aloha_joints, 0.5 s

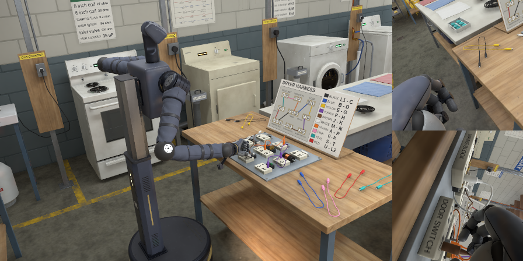R joints -40 29 17 113 104 -24 -146, 393 -369 41, 84 -28 -46, 35 94 6, 14, tips 17 27 107, 17 68 108, 7 44 72, -10 41 62, -22 39 57. L joints 80 121 -84 123 119 -51 -12, 319 432 272, -6 -33 -94, -99 17 0, 13, tips 17 -27 106, 18 -67 108, 6 -44 74, -10 -40 66, -21 -39 60. Torso joints 816. Base. Camera -594 -1679 865, 42 82 -38, 87 -49 -8
[1.389, 2.109, -1.467, 2.140, 2.086, -0.893, -0.204, 0.14, 0.017, -0.027, 0.106, 0.018, -0.067, 0.108, 0.006, -0.044, 0.074, -0.010, -0.040, 0.066, -0.021, -0.039, 0.060, -0.702, 0.510, 0.293, 1.972, 1.809, -0.411, -2.551, 0.14, 0.017, 0.027, 0.107, 0.017, 0.068, 0.108, 0.007, 0.044, 0.072, -0.010, 0.041, 0.062, -0.022, 0.039, 0.057, 0.816, 0.000, 0.000, 0.000]

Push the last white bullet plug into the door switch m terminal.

[1.389, 2.110, -1.468, 2.141, 2.085, -0.892, -0.205, 0.14, 0.017, -0.027, 0.106, 0.018, -0.067, 0.108, 0.006, -0.044, 0.074, -0.010, -0.040, 0.065, -0.021, -0.039, 0.059, -0.830, 0.598, 0.364, 2.099, 1.762, -0.372, -2.380, 0.14, 0.017, 0.027, 0.106, 0.017, 0.067, 0.108, 0.007, 0.044, 0.073, -0.010, 0.041, 0.065, -0.022, 0.039, 0.059, 0.817, 0.000, 0.000, 0.000]
